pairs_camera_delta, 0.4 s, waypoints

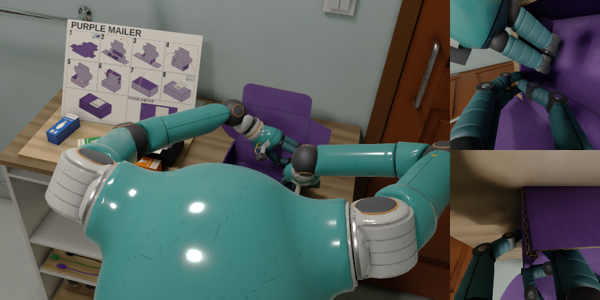R 201 92 1407, 5 29 96, -97 -20 11, 0, tips 0 -11 143, 12 7 144, -12 6 143. L 196 37 1399, 76 57 31, -60 43 67, 0, tips 0 -3 141, 12 -12 148, -12 -9 148. Base. Camera 995, 4 -76 -64

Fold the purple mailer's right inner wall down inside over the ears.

R: position x=+1 y=+0 z=+0 rotation rx=-0.6 ry=-0.2 rz=+0.1 thumb thumb_x=+0 thumb_y=+23 thumb_z=-13 index index_x=+0 index_y=-17 index_z=-9 middle middle_x=+0 middle_y=-16 middle_z=-8 | L: position x=-7 y=+10 z=+10 rotation rx=-0.2 ry=-1.1 rz=+1.5 thumb thumb_x=+0 thumb_y=+3 thumb_z=+2 index index_x=+0 index_y=+11 index_z=-4 middle middle_x=+0 middle_y=+13 middle_z=-4 | base forward=+0 left=+0 turn_left=+0.0
